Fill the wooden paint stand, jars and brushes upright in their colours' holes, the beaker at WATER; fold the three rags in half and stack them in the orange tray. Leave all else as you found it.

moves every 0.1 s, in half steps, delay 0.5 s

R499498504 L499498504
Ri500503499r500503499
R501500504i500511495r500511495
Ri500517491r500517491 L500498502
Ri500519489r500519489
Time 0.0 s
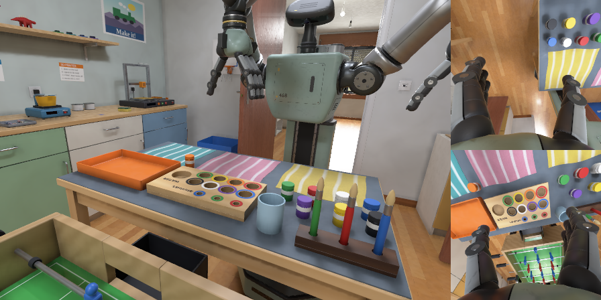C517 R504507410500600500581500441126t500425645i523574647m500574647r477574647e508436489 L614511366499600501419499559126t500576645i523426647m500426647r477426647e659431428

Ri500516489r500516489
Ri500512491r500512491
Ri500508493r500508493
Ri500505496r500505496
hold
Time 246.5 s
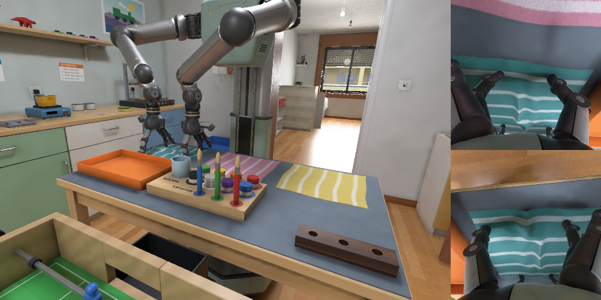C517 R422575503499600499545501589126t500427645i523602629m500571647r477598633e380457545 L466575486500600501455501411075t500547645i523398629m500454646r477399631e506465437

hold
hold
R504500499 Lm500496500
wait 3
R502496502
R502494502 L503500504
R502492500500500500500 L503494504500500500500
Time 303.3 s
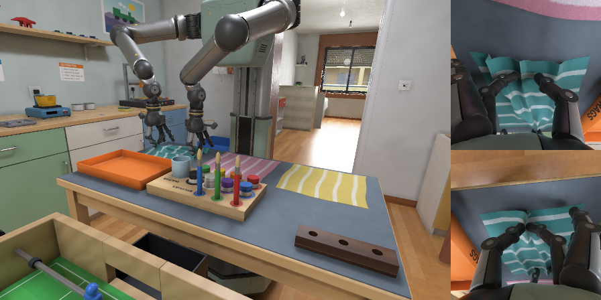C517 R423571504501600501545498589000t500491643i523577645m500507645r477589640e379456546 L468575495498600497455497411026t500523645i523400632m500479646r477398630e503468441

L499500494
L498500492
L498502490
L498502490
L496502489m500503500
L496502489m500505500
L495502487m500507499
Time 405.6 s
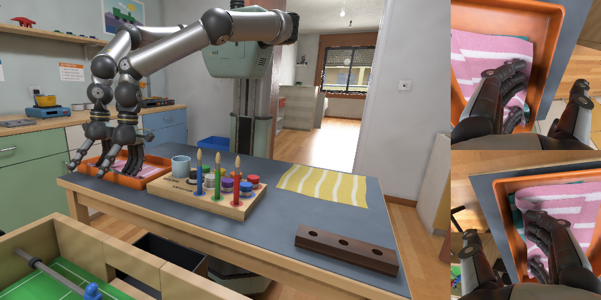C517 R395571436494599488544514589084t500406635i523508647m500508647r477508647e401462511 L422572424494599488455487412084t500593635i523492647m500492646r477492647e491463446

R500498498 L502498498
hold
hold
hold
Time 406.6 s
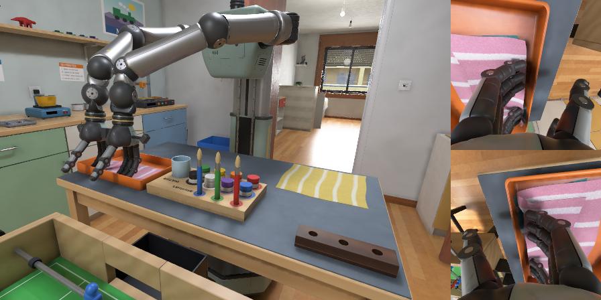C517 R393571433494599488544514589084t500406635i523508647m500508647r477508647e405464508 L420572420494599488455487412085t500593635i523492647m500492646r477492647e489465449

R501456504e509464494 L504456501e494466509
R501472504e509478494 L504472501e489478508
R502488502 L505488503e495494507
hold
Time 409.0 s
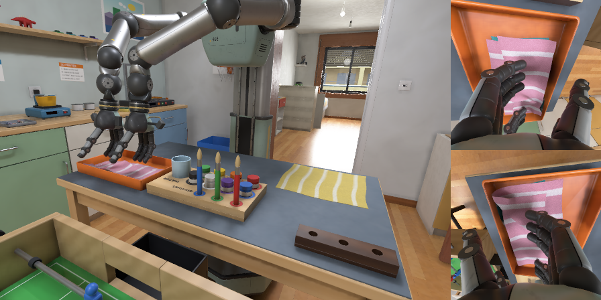C517 R399564445494599488544514589084t500406635i523508647m500508647r477508647e396450516 L428564435494599488455486411085t500593635i523492647m500492646r477492647e496452442

hold
hold
R500498502 L502498500498500500500
R500500502498500500500 L502500502
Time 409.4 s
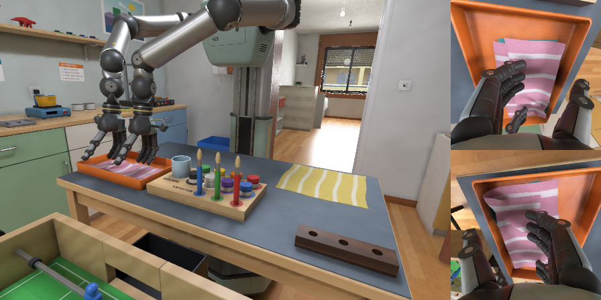C517 R400567447494599488544514589084t500406635i523508647m500508647r477508647e396452517 L430567437494599488455487412085t500593635i523492647m500492646r477492647e497454441

R499502504496500501500 L503502504498500500500
R497504507496500503500 L503506504496500501500
R497506507495500503500 L502508502495500503500
R497508507495500503500 L502508502495500503500
R495508507495500503500 L504508501495500503500
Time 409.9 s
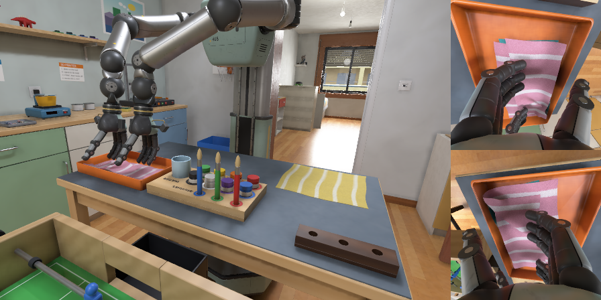C517 R400567447494599488544514589084t500406635i523508647m500508647r477508647e396452517 L430567438494599488455486412085t500593635i523492647m500492646r477492647e497454441

R497508505494500501500 L503510504495500503500
R499510504 L504510501
R500510502 L503510504
R501508504 L502508502
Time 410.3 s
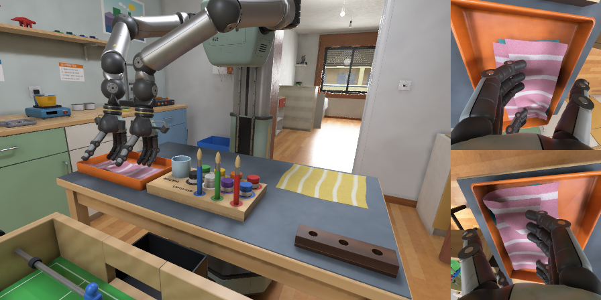C517 R399568447492599485544517588084t500406635i523508647m500508647r477508647e394452519 L430568438493599485456484412085t500593635i523492647m500492646r477492647e497455442

R502504508 L505504503
R500500510 L505500505
R500498510 L506498507
R502498508 L506498507
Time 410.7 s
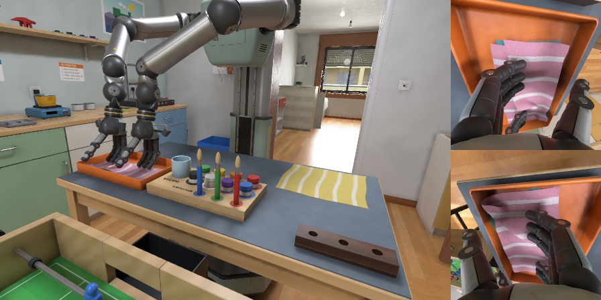C517 R398570448491598482544520587084t500406635i523508647m500508647r477508647e393454521 L430571438491598482456480413085t500593635i523492647m500492646r477492647e497456442

R501498506
L503498504
hold
hold
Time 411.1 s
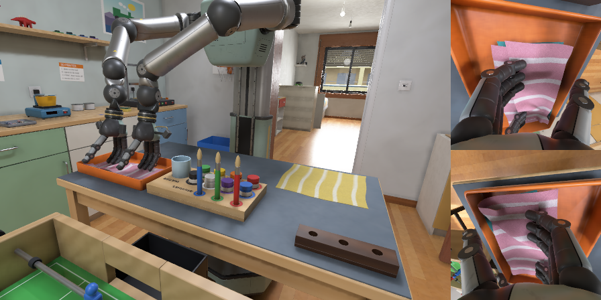C517 R398572449491598482544520588084t500406635i523508647m500508647r477508647e393454521 L430572438491598482456480412085t500593635i523492647m500492646r477492647e497457442

hold
R503498504 L502500502
R503500504
R502500502
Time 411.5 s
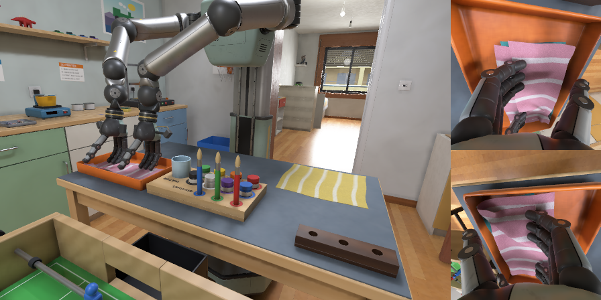C517 R398572450491598482544520587084t500406635i523508647m500508647r477508647e392454522 L431572439491598482456480412085t500593635i523492647m500492646r477492647e497457442

hold
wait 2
R502500502
hold
hold
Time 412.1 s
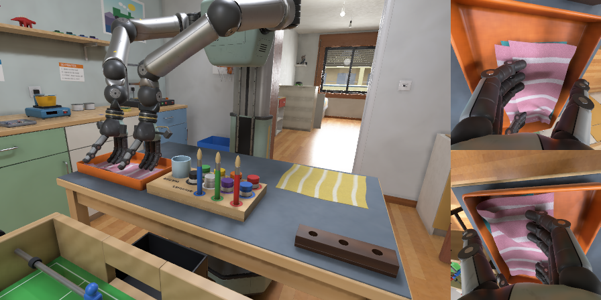C517 R398572451491598482544520587084t500406635i523508647m500508647r477508647e392454522 L431572440491598482456480412085t500593635i523492647m500492646r477492647e497457442

hold
R502500502 L504500499
L504502501
R503500504
R503500505 L503502504
R504500507 L503500505
R504500507 L506500507
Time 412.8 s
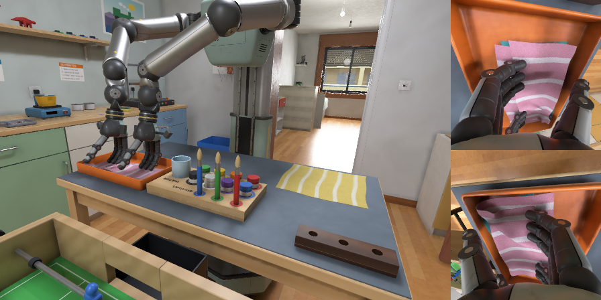C517 R398572451491598482544520587084t500406635i523508647m500508647r477508647e392455522 L431572440491598482456480413085t500593635i523492647m500492646r477492647e497457442

R502500508m500501500 L506498507
R502500508 L506498507
R502500508
L503500504
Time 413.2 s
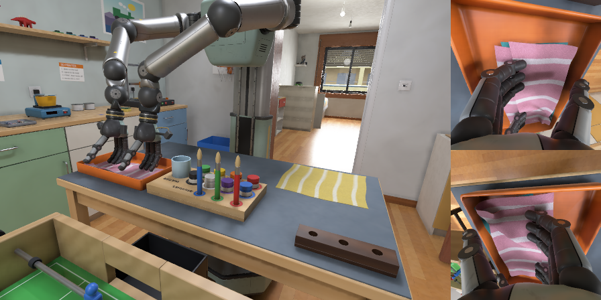C517 R398573451491598481544521587083t500406635i523507646m500507647r477508647e392455522 L431573440491598482456480412084t500593635i523492647m500492646r477492647e497458442

R503498504
hold
hold
hold
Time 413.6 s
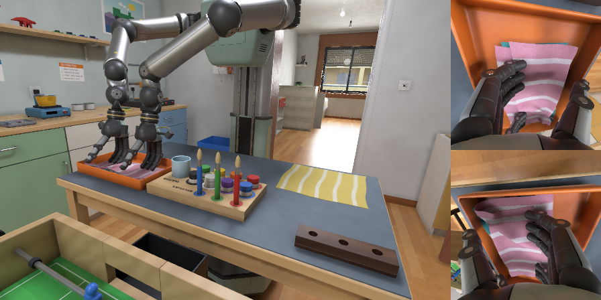C517 R398573452491598482544520588083t500406635i523507646m500507646r477507646e391455523 L432573441491598482456480413084t500593635i523492647m500492646r477492647e497458442

L502494502
L502490502
L502486500
L499480496
L494480489
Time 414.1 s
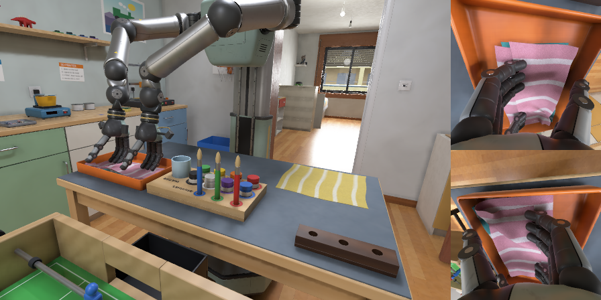C517 R398573453491598482544520587083t500406635i523507646m500507646r477507646e391455524 L432573441491598482456480412084t500593635i523492646m500492646r477492646e497458442

L487486484
L482492481
L481496479
L481498477
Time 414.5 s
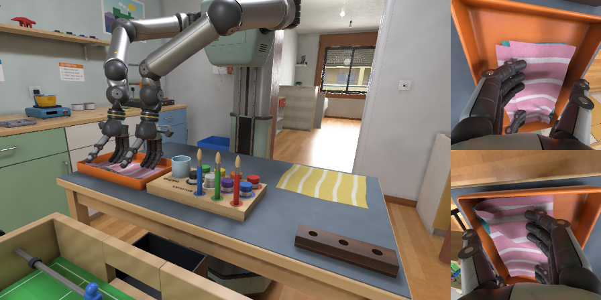C517 R398573453491598482544520588083t500406635i523507646m500507646r477507646e391455524 L432571441491598482456480413084t500593635i523492647m500492646r477492647e497457442

L481496477
L481496479
L483496479
L484496481
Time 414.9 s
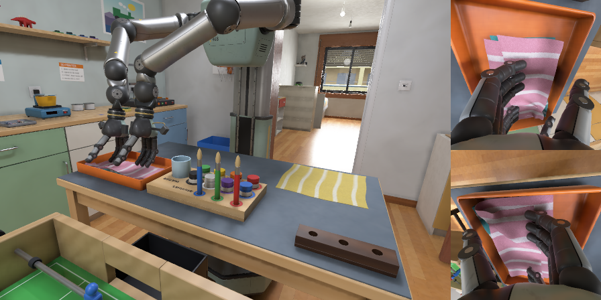C517 R398573453491598482544520588083t500406635i523507646m500507646r477507646e391455524 L428569437491598482456480413084t500593635i523492647m500492646r477492647e496455443

L486498481
L489502486
L492508489
L496510493
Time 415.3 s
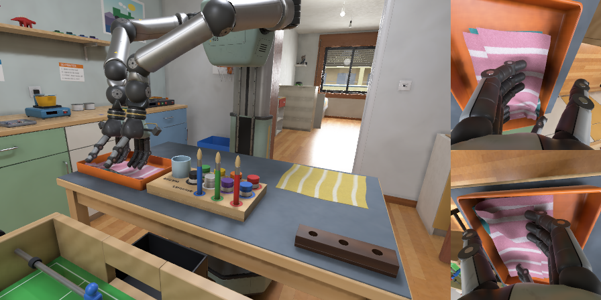C517 R398573453491598482544520588083t500406635i523507646m500507646r477507646e391455524 L423569433491598482456480412084t500593635i523492647m500492646r477492647e493457446

L500512498
L502512502
L505510503
L504506501
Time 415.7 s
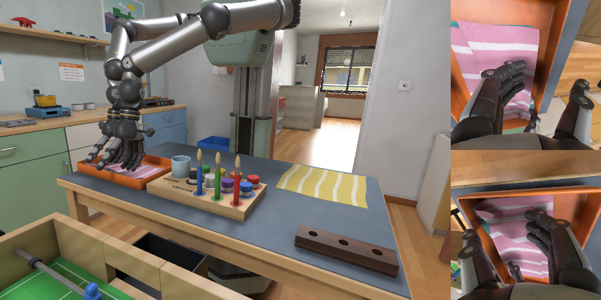C517 R398573453491598482544520588083t500406635i523507646m500507646r477507646e391455524 L420569429491598482456480412084t500593635i523492647m500492646r477492647e490459450

L504506499
L504504501
L504502501
hold
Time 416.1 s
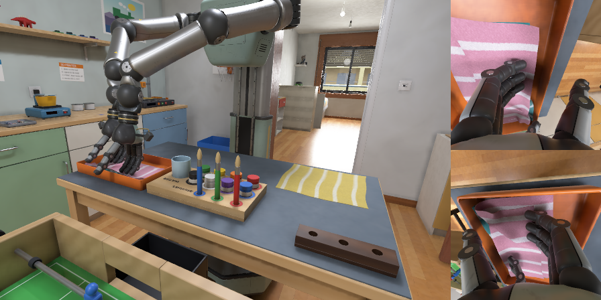C517 R398573453491598482544520588083t500406635i523507646m500507646r477507646e391455524 L419572428491598482456480412084t500593635i523492647m500492646r477492647e488462453

hold
R500500502
hold
R499498506
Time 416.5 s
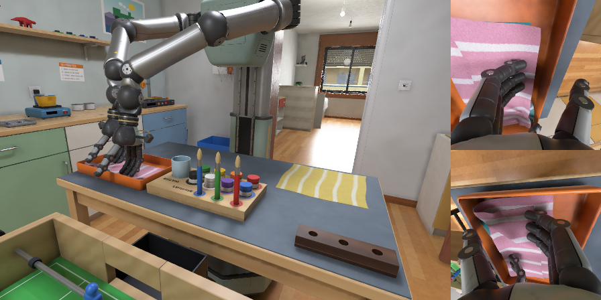C517 R398573453491598482544520587083t500406635i523507646m500507646r477507646e391454524 L419574428491598482456480413084t500593635i523492646m500492646r477492646e488463454

R499498506
R499500506
R499500506
R498498509
R498498509
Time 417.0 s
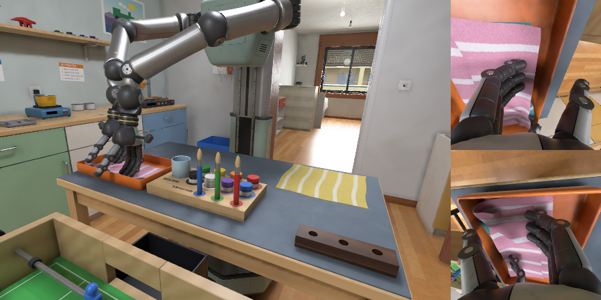C517 R398573453491598481544520588083t500406635i523507646m500507646r477507646e391455524 L419574428491598482456480413084t500593635i523492646m500492646r477492646e488463454

R499498506
R499498506
hold
R501500504
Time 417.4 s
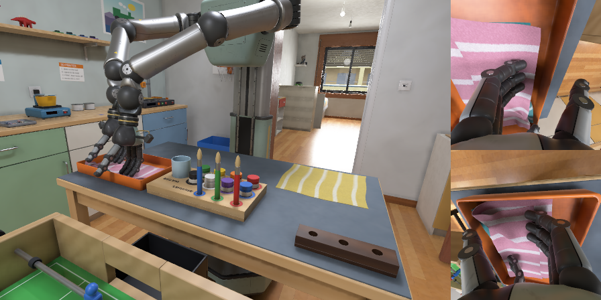C517 R398573454491598481544521588083t500406635i523507646m500507646r477507646e390454525 L419574428491598482456480413084t500593635i523492646m500492646r477492646e488463454

hold
hold
hold
R503498504
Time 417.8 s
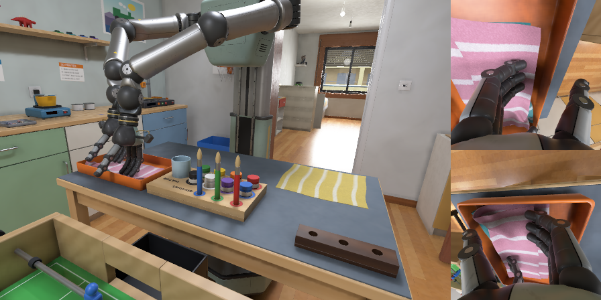C517 R397573456491598482544520587083t500406635i523507646m500507646r477507646e389454526 L419574428491598482456480413084t500593635i523492646m500492646r477492646e488463454

hold
R503498505
R505500505
R505500505
R505498505
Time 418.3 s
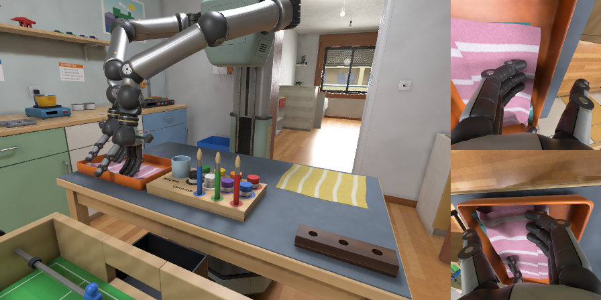C517 R397573456491598481544521587083t500406635i523507646m500507646r477507646e389454526 L419574428491598482456480413084t500593635i523492646m500492646r477492646e488463454

R503498504
hold
hold
hold
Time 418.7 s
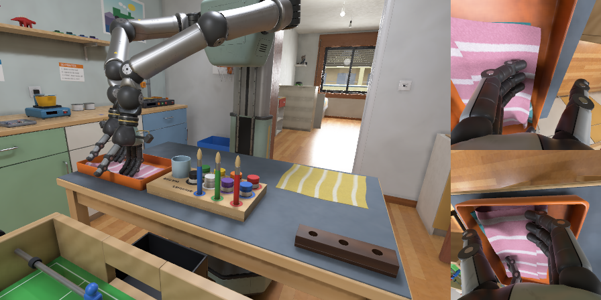C517 R397573457491598481544521587083t500406635i523507646m500507646r477507646e388454527 L419574428491598482456480413084t500593635i523492646m500492646r477492646e488463454

R502498502 L506498501
R502494502 L506494501
R502490500 L504486501
R502486500 L504478501
R502480502 L507470505
R502476502 L510464508
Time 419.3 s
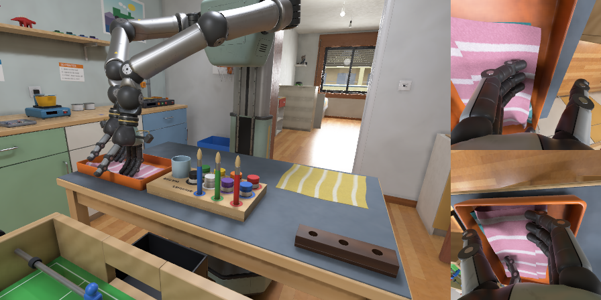C517 R397573458491598482544520588083t500406635i523507646m500507646r477507646e388454527 L419574428491598482456480413084t500593635i523492646m500492646r477492646e488463454

R505474503 L517464515502500500500
R505470503 L524468519505500497500
R507468505504500499500 L528472525505500497500
R508466509508500498500 L530474528505500497500
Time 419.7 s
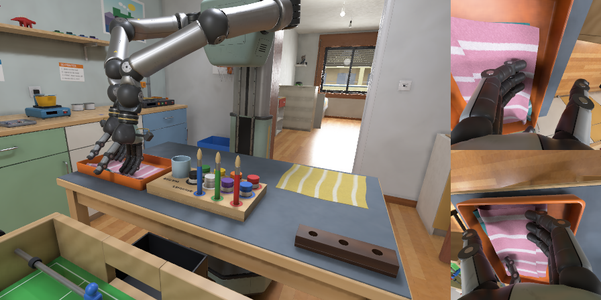C517 R397571457491598482544520588084t500406635i523508646m500508647r477507646e388453528 L419571428491598482456480413084t500593635i523492647m500492646r477492646e489461452

R508468509507500496500e504476489 L530476528507500496500
R508472511507500496500e503476493 L532478526507500496500
R508476511507500496500e502484498 L528478525506500499500
R506478511505500497500 L525480523504500499500
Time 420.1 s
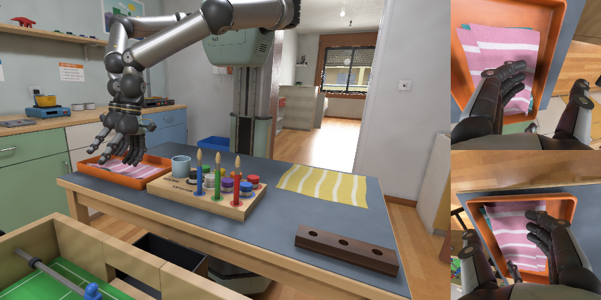C517 R398566458491598481544521587084t500406635i523508646m500508647r477507646e386450529 L422564431492598483456481412084t500593635i523492647m500492646r477492646e492455446

R506482507504500497500 L522484518504500497500
R505486505504500499500 L515486515504500497500
R505490503 L510490510
R505492503502500500500 L509494506502500500500
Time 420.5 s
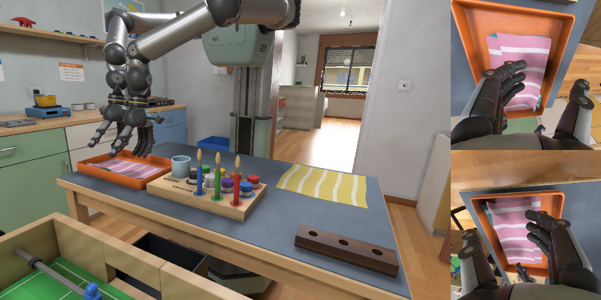C517 R399560460493599487544515588084t500406634i523508646m500508647r477507646e386444528 L428559436494599487456486412084t500594635i523492647m500492646r477492646e497450441

R503496504
hold
L502498502
hold
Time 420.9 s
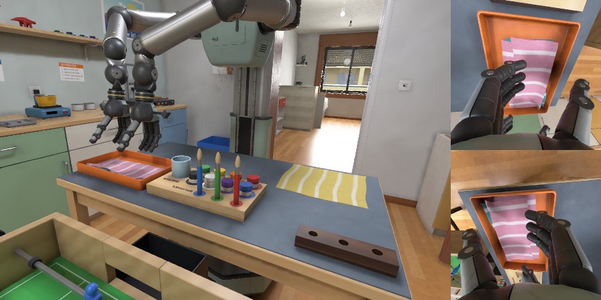C517 R400556462495599490545511589084t500406634i523508646m500508647r477507646e386442529 L432556440495599490455489411084t500594635i523492647m500492646r477492646e500448438

Rt500519510i500532507m500515500r500533507 Lt500481510i500468506m500485500r500468507
R505498505t500523510i500595483r500595483 L507498505t500477510i500405482r500405483
R510498508502500500500t500524508 L512498510t500476508i500412480
R517496515t500518503 L520498516502500500500t500482503
R525496521502500498500t500514501r500519486 L529496521504500497500t500486501
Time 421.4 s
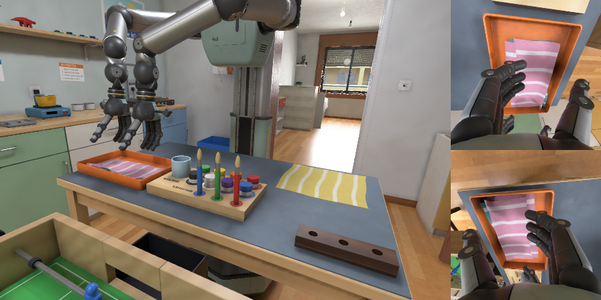C517 R400555462495599491545510589084t500406634i523508646m500508647r477507646e386442529 L433555441495599491455490411084t500594635i523492647m500492646r477492646e501448437

R530496528504500497500t500513500 L539496529505500497500t500488500
R536496535505500497500t500512500 L544496536506500499500t500488500
R545496542507500496500t500512500 L556498541505500497500t500488500
R554496544507500496500t500512500 L565498546507500496500t500488500
